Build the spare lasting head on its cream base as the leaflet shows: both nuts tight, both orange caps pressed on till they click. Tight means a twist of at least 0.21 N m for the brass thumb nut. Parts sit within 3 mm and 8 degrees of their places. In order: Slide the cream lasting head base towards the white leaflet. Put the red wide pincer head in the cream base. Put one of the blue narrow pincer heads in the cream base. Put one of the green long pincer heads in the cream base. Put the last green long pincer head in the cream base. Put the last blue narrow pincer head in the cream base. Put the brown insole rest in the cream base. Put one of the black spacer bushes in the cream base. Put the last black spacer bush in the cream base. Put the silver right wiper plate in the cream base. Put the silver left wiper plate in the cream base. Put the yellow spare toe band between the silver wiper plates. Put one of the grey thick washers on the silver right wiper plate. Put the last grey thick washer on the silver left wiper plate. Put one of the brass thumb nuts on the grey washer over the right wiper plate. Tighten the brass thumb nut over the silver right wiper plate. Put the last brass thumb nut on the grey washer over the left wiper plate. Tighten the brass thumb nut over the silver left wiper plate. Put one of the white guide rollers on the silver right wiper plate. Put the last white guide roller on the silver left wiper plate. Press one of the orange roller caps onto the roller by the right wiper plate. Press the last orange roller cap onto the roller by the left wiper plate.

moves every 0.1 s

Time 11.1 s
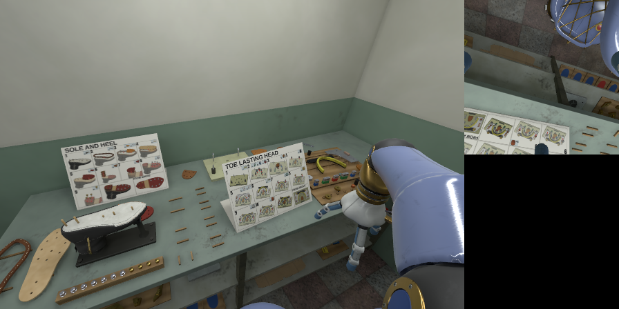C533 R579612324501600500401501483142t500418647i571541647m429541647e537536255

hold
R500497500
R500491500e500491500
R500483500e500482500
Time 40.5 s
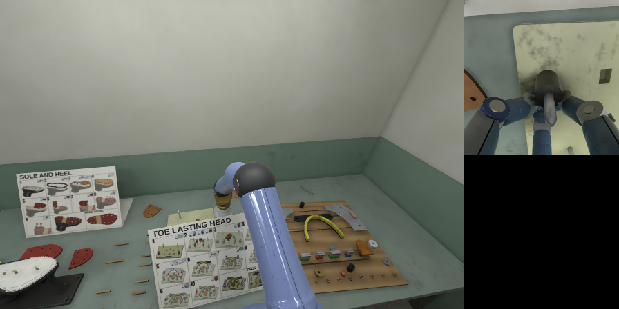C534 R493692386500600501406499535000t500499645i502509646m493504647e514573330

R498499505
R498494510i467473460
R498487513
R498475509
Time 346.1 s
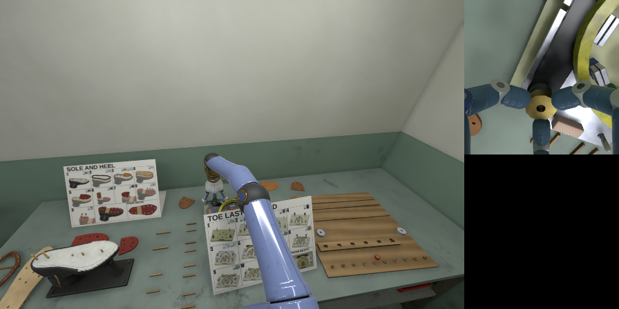C533 R481681415500600500514500401025t500480631i517509630m481511631e517602344

R501500500500503500500
R501500499500523500500
R501499499500545500500t500503498i496498498m506497497e502497500
R501499500500556500500i495498497m507496496
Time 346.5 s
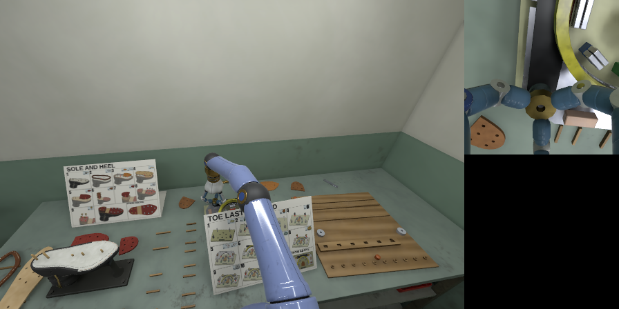C533 R481681415500600500483500402025t500479631i517509630m481511631e517601344

R501500500500558500500t500505497i494497497
R500500500500558499500m508495495
R500500500500558499500
R500499500500558500500
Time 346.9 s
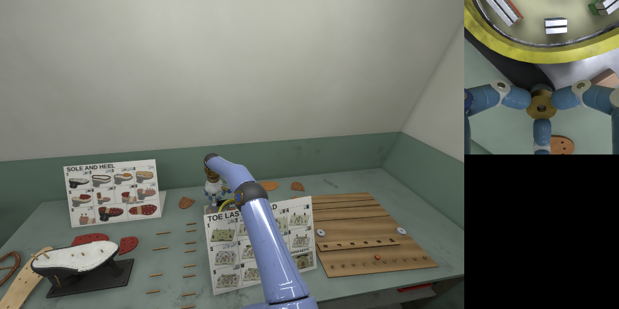C533 R481681415500600500410500456024t500480631i517509630m482511631e515600344

R501499500500559500500i493497496
R501500500500559500500
R500500500500559500500
R500500500500559500500
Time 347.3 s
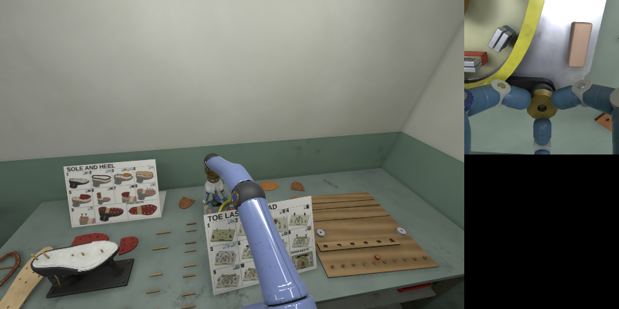C533 R481681415499600500407499537024t500480631i517509631m482511631e513598343

R500500500499558499500m506494496
R501500500499558499500
R501500500500558500500i492498496
R501500500501558500500
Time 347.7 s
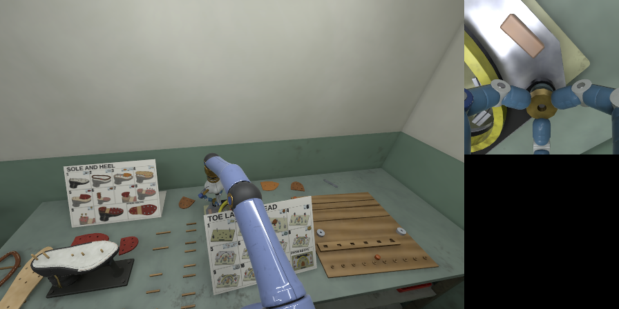C533 R481681415500600500465500594024t500480631i517509631m482510631e510598342

R501500500500559499500
R501499500500559499500
R501499500500558500500
R501500500500558500500m506496496
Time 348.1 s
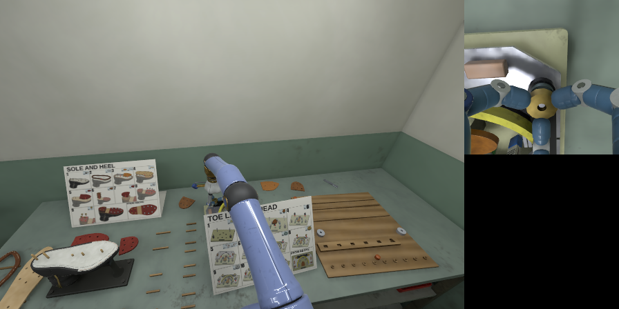C533 R481681415500600500547500588024t500480631i517509631m482510631e508598341

R501500500500559500500
R501499500500558499500
R501499500500558499500
R501500500500558500500
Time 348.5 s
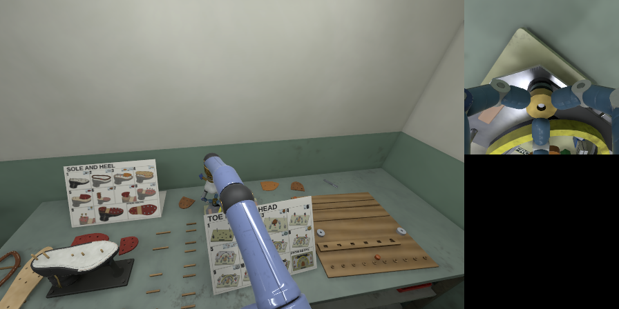C533 R481681415501600500594499534024t500480631i517509631m482509631e505598340

R501500500500558500500
R501499500500558500500
R501499500500558499500
R501499500500558499500
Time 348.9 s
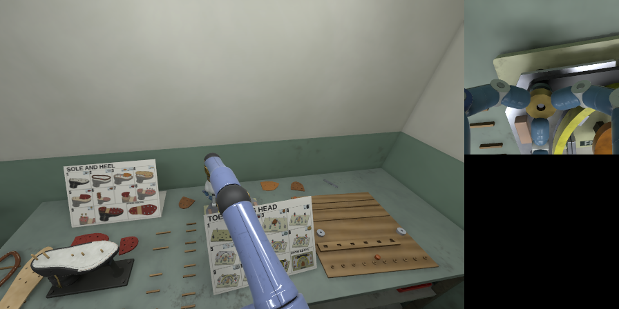C533 R481681415500600500583500445024t500480631i516509631m482509631e503598339

R501500500500555500500t500504498i495498497m505498497
R501500500500536500500t500501499i498499499m502499499
Rt500499500i501500500m500501500
R500500500500502500500t500498500i502501500m499501500
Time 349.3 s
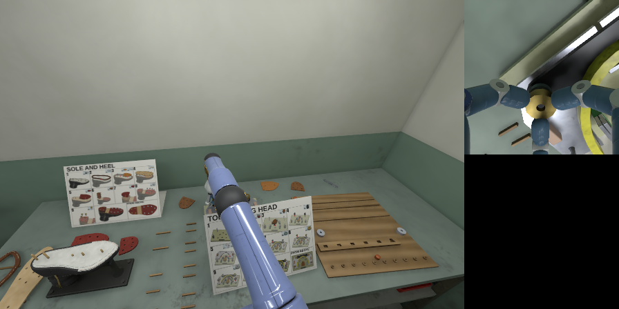C533 R481681415500600500553500415026t500478631i517510631m480510631e501599339

Rt500498500i502501500m499501500
Rt500497500i503501500m498501500
Rt500497500i503502500m497501500
Rm497502500
Rm499501500
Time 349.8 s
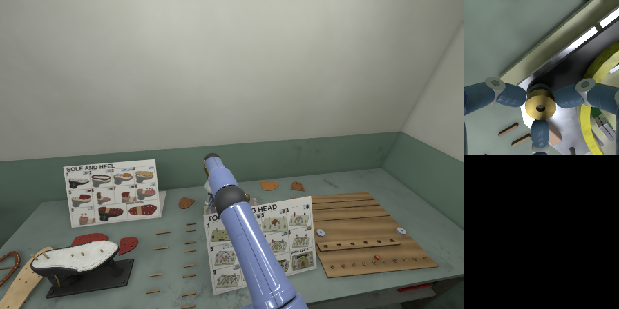C533 R481681415500600500553500415033t500475631i520511631m477511631e501599338

Rt500499501i502501502m500501501
Rt500499501i502501502m500501501
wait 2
R501499500500477500500i501501500
R500499500500454500500
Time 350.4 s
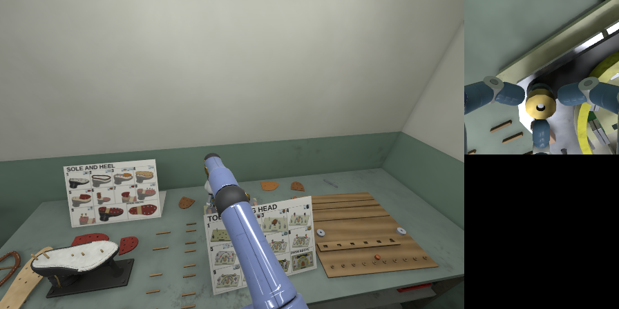C533 R481681415500600500562500422036t500474632i522513632m477513632e501599339

R500499500500442500500
R500500500500441500500e509499503
R501500500500442501500
R501500500500442501500
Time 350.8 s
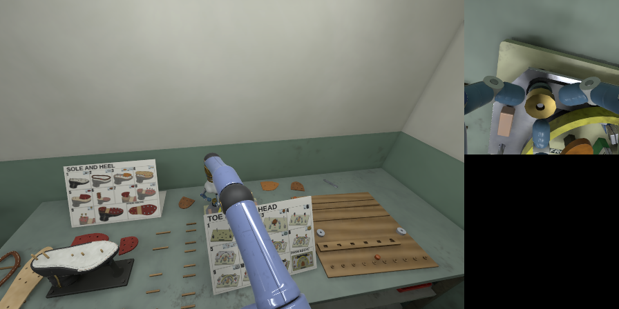C533 R481681415500600500600500493036t500474632i523513632m477513632e505598340

R500500500500442500500
R499500500500441500500
R500500500500442501500
R500499499500442501500
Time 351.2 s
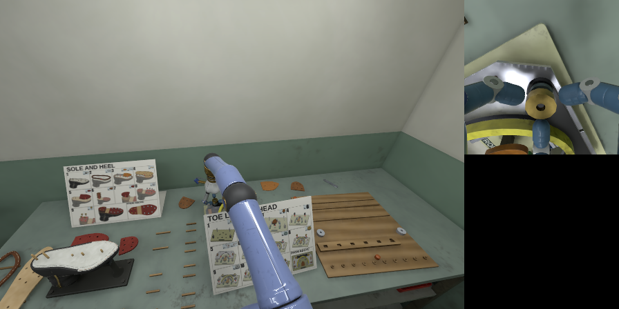C533 R481681415500600500564500577036t500474632i523513632m477513632e507598341

R500499499500441500500
R500499500500442500500
R500500500500443501500
R501500500500442501500
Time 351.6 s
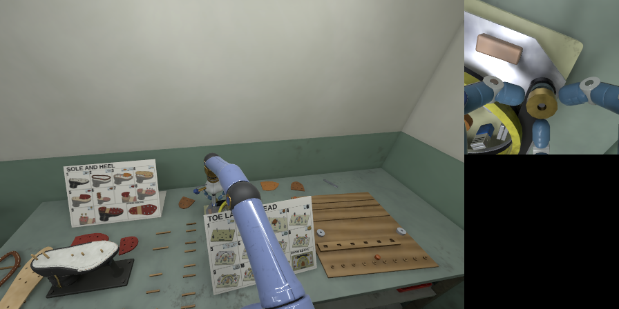C533 R481681415500600500486500599036t500474632i523513632m477513632e509598341

R500500500500442500500
R500500500500442500500
R500500500500441500500
R501499499500442500500
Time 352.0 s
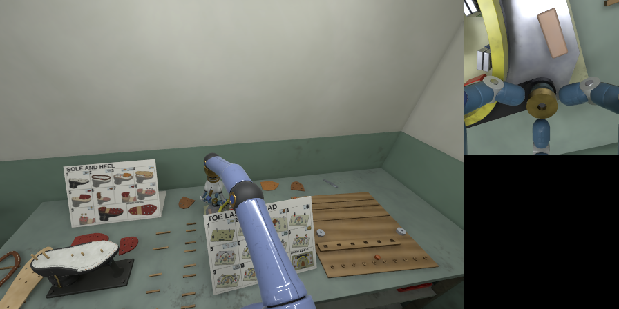C533 R481681415500600500416500555036t500474632i523513632m477513632e512598342

R500500500500442500500
R500500500500442501500
R500500500500442501500
R501499500500443500500
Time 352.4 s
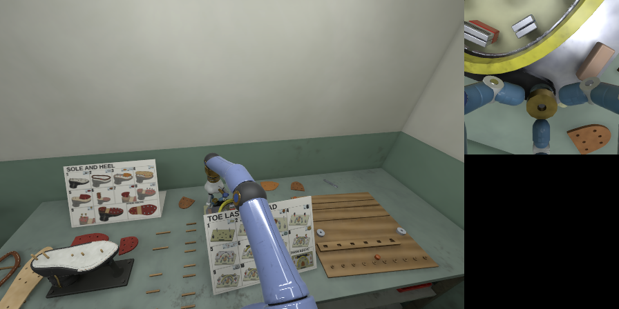C533 R481681415499600500403499476036t500474632i523513632m477513632e514599343

R500499500500441500500
R500500500500441500500
R500500500500442501500
R500500500500442501500
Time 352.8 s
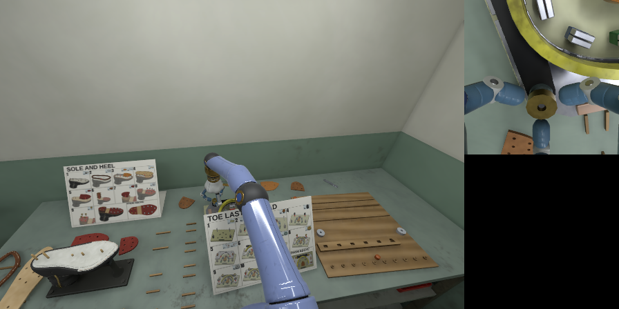C533 R481681415500600499454499411036t500474632i523513632m477513632e516601344

R500500500500442501500
R500500500501446500500
R500499500501465500500
hold
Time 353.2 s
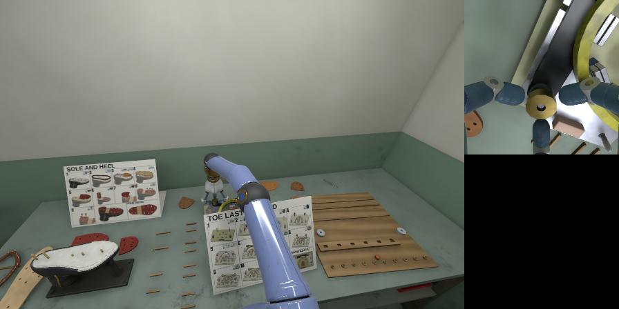C533 R481681415500600500514500401036t500474632i523513632m477513632e517601344

hold
Rt500503500i498499500m502499500
Rt500509500i493496500m507496500
Rt500501500i499499500m501500500
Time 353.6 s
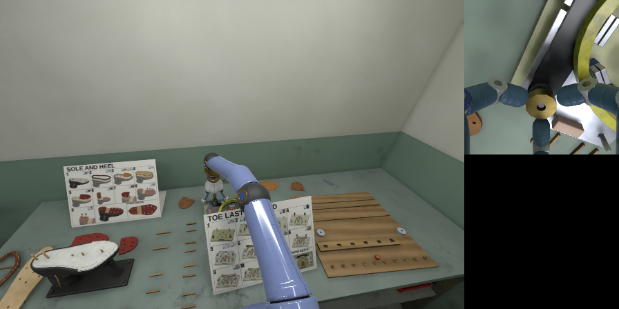C533 R481681415500600500514500401028t500479632i520511633m481511632e517601344

Rt500502499i496497498m504498498
Rt500498500i497498500m500501500
Rt500498501m500500501
R500500500t500499501i500500501m500500501
Rt500503499i497498498m504497498
Rt500507496i493496495m509495495
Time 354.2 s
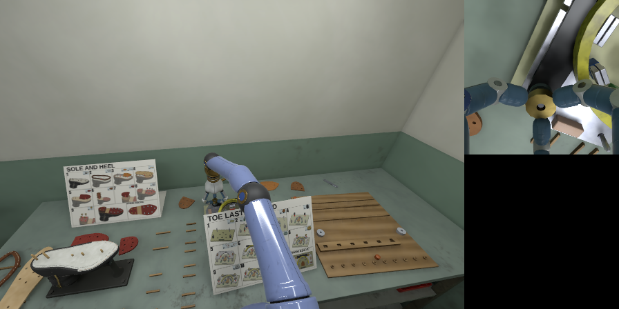C533 R481680415500600500514500401028t500477633i518510633m481511633e517601344

Rt500508495i490495493m510494493
Rt500504497i492496495m507496495
Rt500503499i494497497m506497497
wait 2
R500500500500523500500
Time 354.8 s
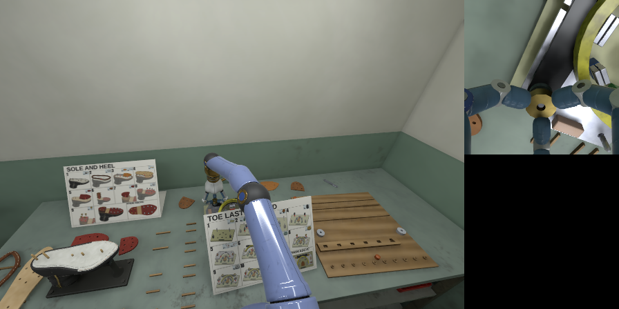C533 R481681415500600500512500401024t500480632i517509631m483510632e517601344

R500500500500546500500
R500500500500558500500t500503498m506496496
R500500500500558500500i492497495m507495495e498499501
R500500500499558500500t500504497i491496495m508494494
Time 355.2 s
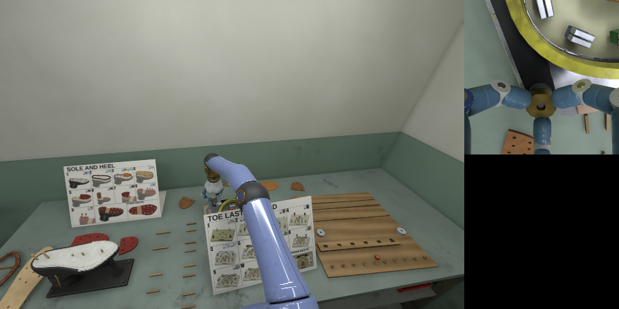C533 R481681415499600500436500423024t500480631i517509631m483511632e516600344

R500500500499558500500t500505497
R500500500500559499500m509494494
R501500500500559499500
R501500500500559499500
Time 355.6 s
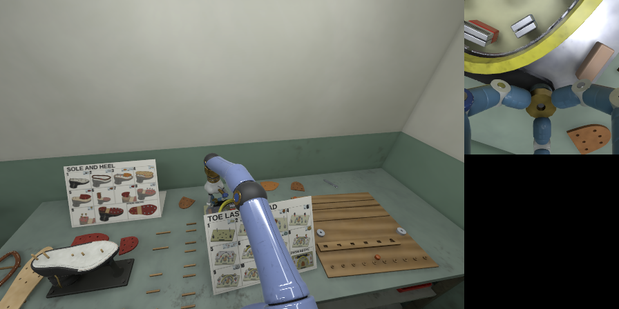C533 R481681415500600500400500497024t500480631i517509631m483510632e514599343

R501500500499558500500
R501500500499558500500
R501500500500558500500i490497494
R501500500500558499500
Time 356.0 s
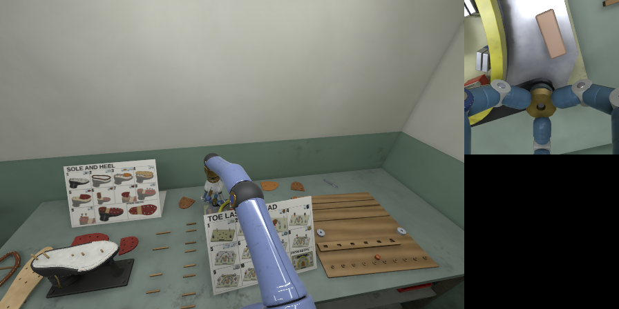C533 R481681415500600501430499571024t500480631i517509631m483511632e512598342

R501500500500559499500
R501500500500559499500
R501500500500558500500
R501500500500559500500i490497495
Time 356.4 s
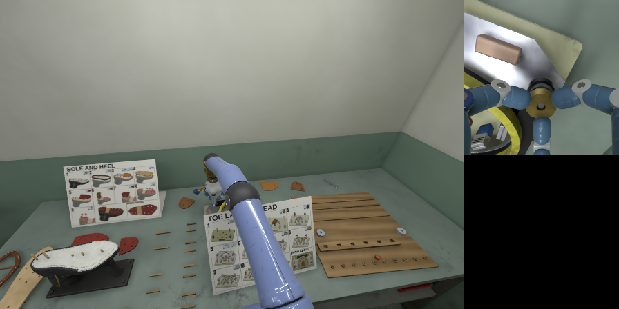C533 R480681415500600500507500600024t500480631i517509631m483510632e509598341

R501500500500559500500
R501500500500558500500
R501500500500558500500
R501500499500558499500
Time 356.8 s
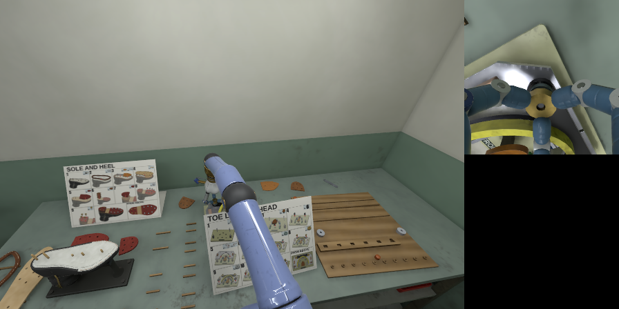C533 R481681415500600500578500562024t500480631i517509631m483510632e506598340

R501501499499558499500
R501501499499559500500
R501500499500558500500
R500500499500559499500
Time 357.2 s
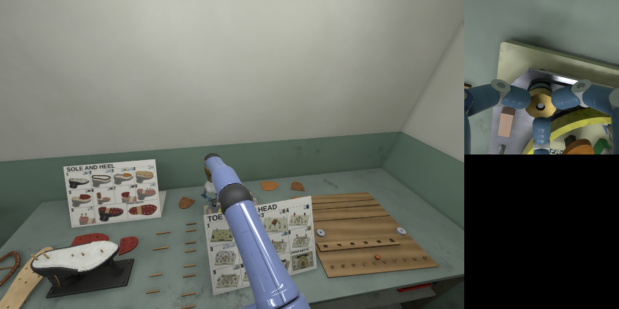C533 R481681415500600500599500483024t500480631i517509631m483510632e504598339

R500501499500558499500
R500501500500558499500
R500500500500554500500t500504498i493498496m507496495
R500500500500535500500t500501500i498499499m503498499
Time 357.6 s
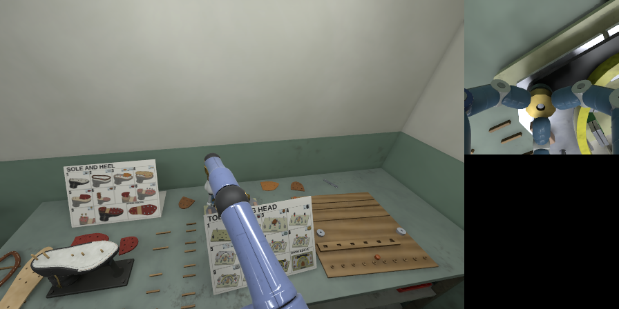C533 R481681415500600500558500418024t500480631i517510631m482510632e501599339

R500500500500514500500t500499500i501500500m500501500
Rt500498500m499501500
Rt500498500i502501500m498501500
Rt500497500i502501500m498501500
Rt500496500i504502500m496502500
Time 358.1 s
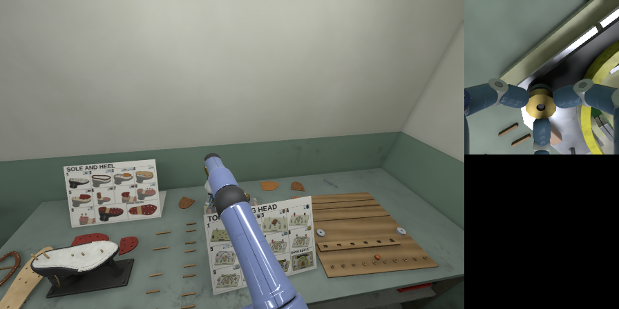C533 R481681415500600500553500415028t500478632i519510631m481511632e501599338

Ri503502500
R500500500
Rt500499501i502501501
Ri501501501m499500501
Ri501501501
hold
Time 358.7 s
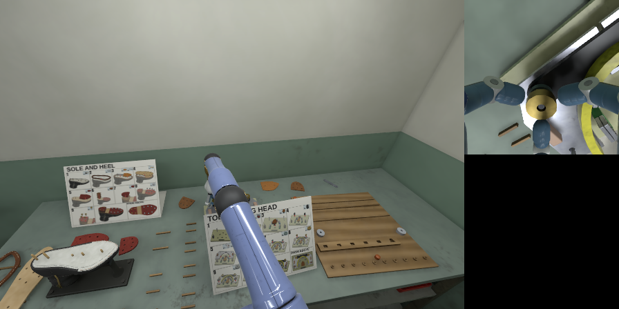C533 R481681415500600500553500416036t500474633i522513632m477513633e501599339

hold
R500500500500477500500
R500500500500454500500
R500500500500442500500
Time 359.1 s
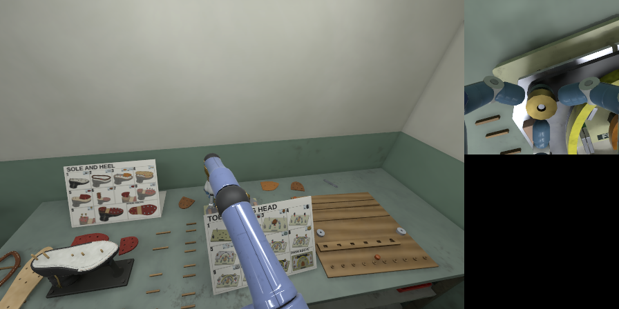C533 R481681415500600500577500436037t500474633i522513632m477513633e502599339

R500499500500442500500
R500499500500442501500
R500500500500442501500e510498503
R501500499500442500500
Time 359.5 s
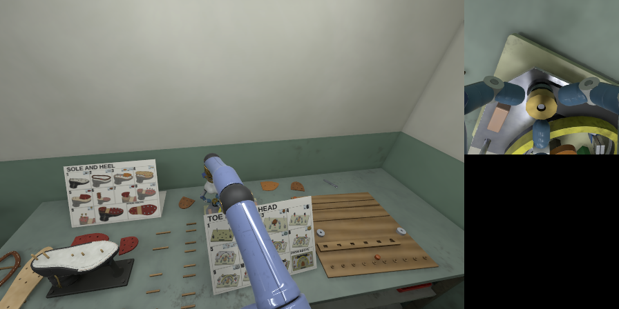C533 R480681415500600500597500525037t500474633i522513632m477513633e505599340

R500500499500442500500
R500500500500442500500
R500500500500442501500
R500499500500442501500
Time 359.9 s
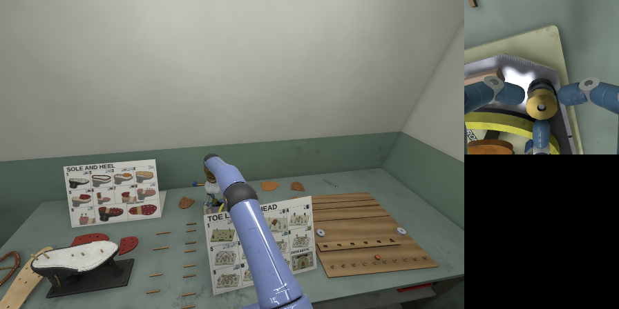C533 R481681415500600500555500583037t500474633i522513632m477513633e507598341

R500499500500442500500
R500499500500441500500
R500500500500442500500
R501500500500443501500
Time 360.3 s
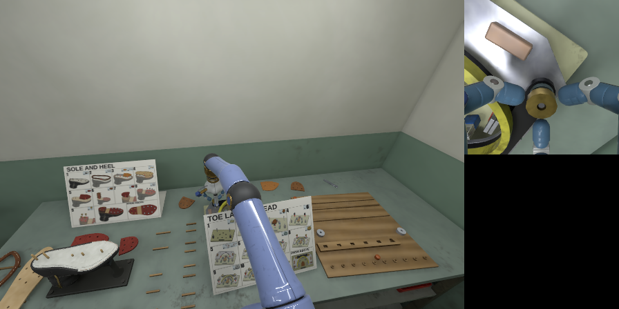C533 R480681415500600501465500594037t500474633i522513632m477513633e510598342

R500500499500442501500
R500500499500442500500
R500500500500441500500
R500500500500441500500
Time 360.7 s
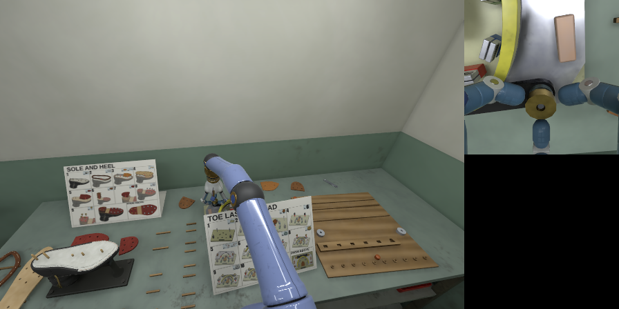C533 R481681415500600500407500537037t500474633i522513632m477513633e512599342

R501500500500442500500
R500499500500442500500
R500499500500441500500
R501500500500442501500
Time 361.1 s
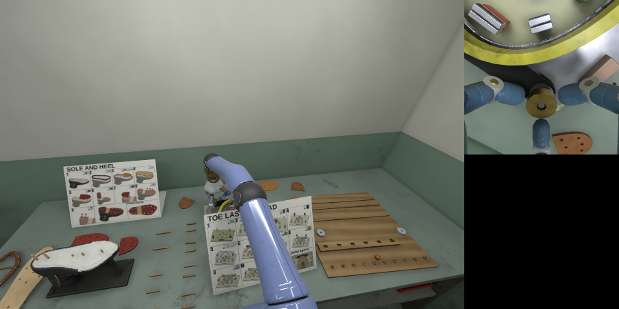C533 R481681415500600500406500465037t500474633i522513632m477513633e514600343

R501500499500442501500
R500500500500442500500
R500500500500442500500
R499500500500442501500
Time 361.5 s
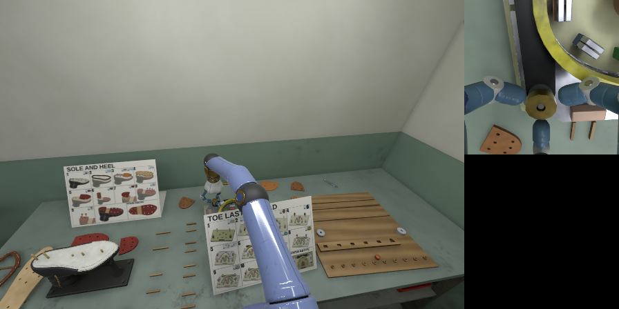C533 R481681415500600499473499404037t500474633i522513632m477513633e516601344

R500499500500445501500
R500499500501465500500
hold
R500500500500498500500
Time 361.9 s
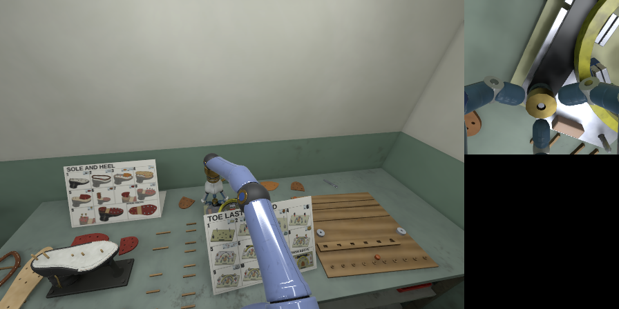C533 R481681415500600500514500401037t500474633i522513632m477513633e517602344

Rt500503500i498499500m503499500
Rt500509500i493496500m508496500
Rt500501500i499499500m501499500
Rt500503498i496497497m504497497
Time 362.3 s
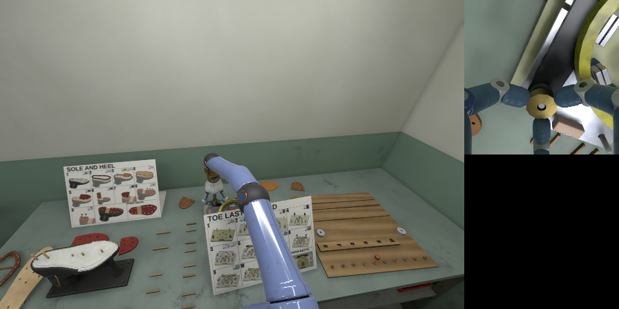C533 R481681415500600500514500401028t500478633i519511632m481511633e517602344

Rt500504496i493496495m507496494
Rt500507496i491495495m509495494
Rt500505498i495497498m506497497
Rt500504499m505497498
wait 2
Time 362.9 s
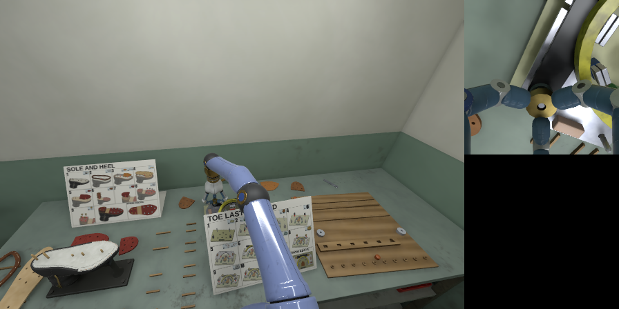C533 R481681415500600500514500401024t500480632i517509631m482510631e517602344

R500500499500523500500
R500500499500547500500
R500500499500558500500i494498497m506497497e500498500
R500500500500558500500t500506497i493497496
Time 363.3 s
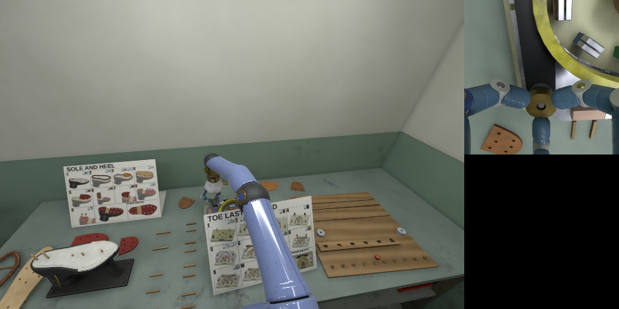C533 R481681415500600500462500407024t500479632i517509631m483510631e517601344

R500500500500558500500i492497496m508496496
R500500499500558499500t500507496i492496495m508495495
R500500499500559499500
R500500499500558500500
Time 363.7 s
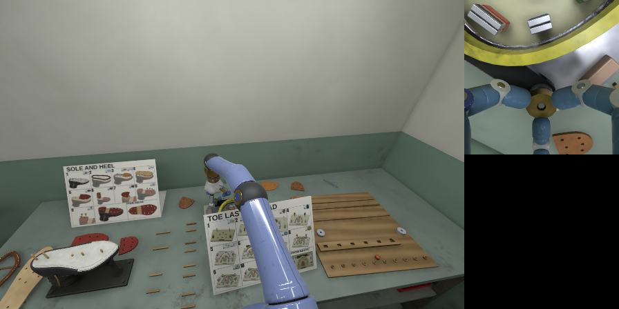C533 R481681415500600500403500476024t500480632i517509631m482510631e515599343

R500500499500559500500
R500500499499558500500
R500500500499558499500
R500501500500559499500
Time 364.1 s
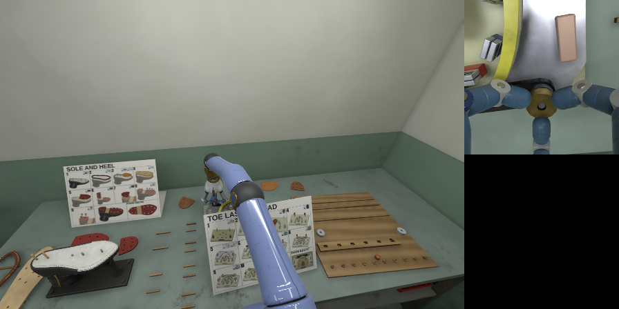C533 R480681415500600500417500555024t500480632i517509631m483510631e512599342

R500501500500559500500
R500501499500559500500
R500500500500558500500
R500500500500558499500
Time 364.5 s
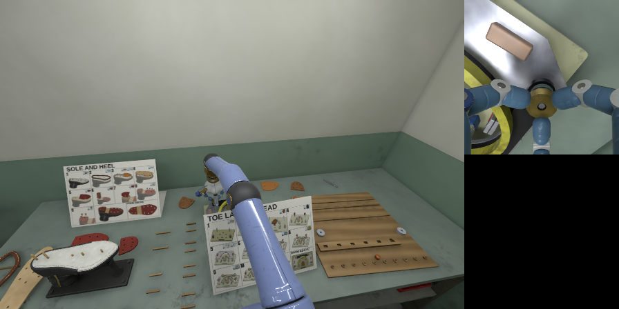C533 R481681415500600501486499599024t500480632i517509631m483510631e510598341

R500501500500559500500
R500501500500559500500
R500501500500558500500
R500501500499558499500
